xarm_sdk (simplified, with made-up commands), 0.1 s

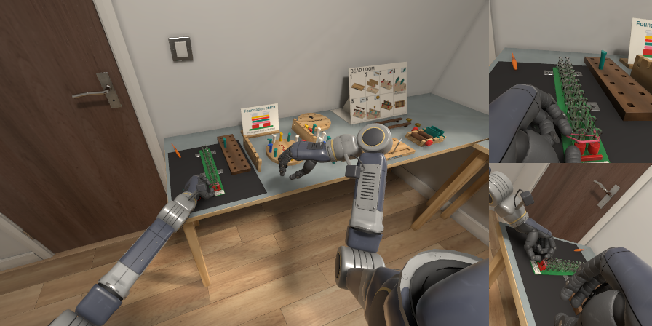R 493 -293 172, 22 27 -94, 60 72 35, 14, tips 15 32 124, 21 62 126, 3 62 125, -13 62 122, -27 64 110. L 658 -77 15, 29 -69 -67, -96 -18 -23, 5, tips 18 -33 106, 18 -61 108, 6 -43 74, -10 -40 66, -21 -39 60. Base. Camera 113 -28 597, 72 -24 -65, -32 -95 0
right.set_servo_cartesian([493.2, -293.1, 172.1, 159.7, -0.1, 140.1])
right.set_gripper_position(127)
right.move_thumb(15.3, 32.2, 124.2)
right.move_index(21.3, 61.5, 125.6)
right.move_middle(3.4, 61.5, 125.0)
right.move_ring(-12.6, 61.9, 121.8)
right.move_little(-27.1, 63.7, 109.5)
left.set_servo_cartesian([658.3, -77.2, 15.1, -160.8, -45.2, -93.1])
left.set_gripper_position(41)
left.move_thumb(17.6, -32.7, 106.5)
left.move_index(17.8, -61.4, 108.2)
left.move_middle(6.3, -43.2, 73.8)
left.move_ring(-9.9, -39.9, 66.4)
left.move_little(-21.1, -38.7, 59.9)
base.move(0.0, 0.0, 0.0)

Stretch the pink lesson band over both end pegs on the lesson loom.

right.set_servo_cartesian([493.5, -293.2, 171.9, 159.8, -0.1, 140.1])
right.move_thumb(15.2, 32.7, 124.3)
right.move_index(21.2, 61.1, 125.5)
right.move_middle(3.4, 61.1, 125.0)
right.move_ring(-12.6, 62.0, 121.8)
right.move_little(-27.1, 63.2, 109.5)
left.set_servo_cartesian([658.7, -76.1, 14.2, -161.5, -48.4, -93.3])
left.set_gripper_position(56)
left.move_thumb(17.6, -31.9, 106.2)
left.move_index(16.9, -64.5, 108.9)
left.move_middle(6.3, -43.2, 73.9)
left.move_ring(-10.0, -39.8, 66.2)
left.move_little(-20.7, -38.7, 59.9)
base.move(0.1, -0.1, 0.0)
